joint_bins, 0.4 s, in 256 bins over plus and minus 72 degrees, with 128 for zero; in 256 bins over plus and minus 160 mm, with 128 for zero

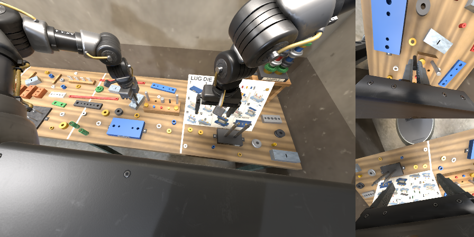R joints 122 12 -112 131 -58 14 -153, 375 -96 299, 0 0 -100, 0 100 0, 110. L joints 101 37 -122 107 -63 1 67, 498 292 157, 0 0 -100, 100 0 0, 11. Torso joints 869. Base. Camera 115 9 697, 48 6 -88, 12 -99 0

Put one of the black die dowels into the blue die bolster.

128 128 128 128 128 128 128 255 127 154 126 150 125 115 122 1 129 128 128 128
